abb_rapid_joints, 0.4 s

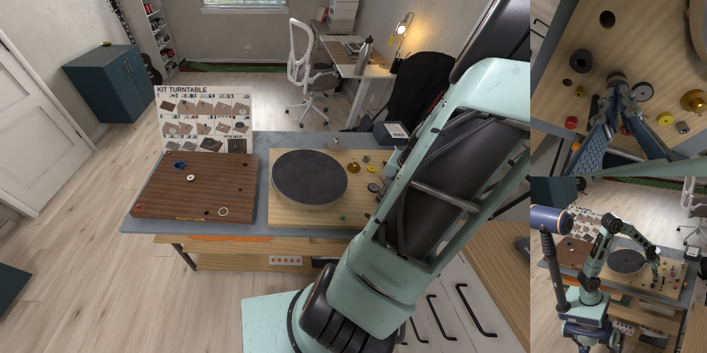R joints 43 22 -4 118 3 25 -3, 368 -357 84, 18 -19 -96, 73 69 0, 4. Torso joints 355. Base. Camera -2 124 640, 66 -9 -74, -14 -99 0
MoveAbsJ [42.9,22.2,-4.1,117.9,3.2,24.7,-2.7], vmax, fine, tool0;
g_MoveTo 3.5;
Set_torso [355.2];
Set_base [0.0,0.0,0.0];

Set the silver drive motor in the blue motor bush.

MoveAbsJ [42.7,21.0,-4.3,117.7,3.0,26.1,-2.5], vmax, fine, tool0;
g_MoveTo 0.0;
